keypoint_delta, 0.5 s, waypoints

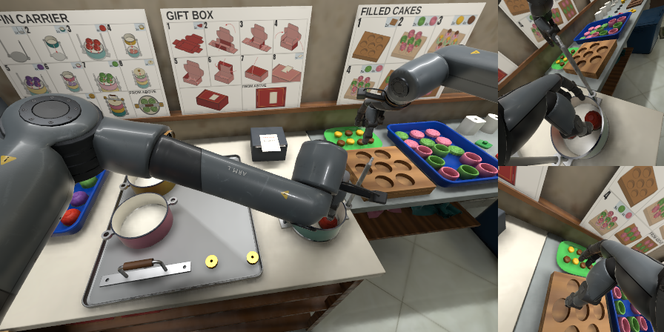R 345 361 538, 0 100 0, 24 0 97, 76, tips 17 0 124, 28 93 125, 6 93 124, -13 40 67. L 205 418 305, 15 98 -10, -48 -2 -88, 30, tips 16 -14 123, 26 -78 125, 6 -44 72, -13 -40 64. Base. Head -7 43. Camera 511, 0 69 73, 100 0 0

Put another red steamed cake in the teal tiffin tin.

R500499500502501504499501495t499501500i500500500m500500500r500500501 L503349490483504519471503515t500500500i500500500m500500503r500500502 B500500500
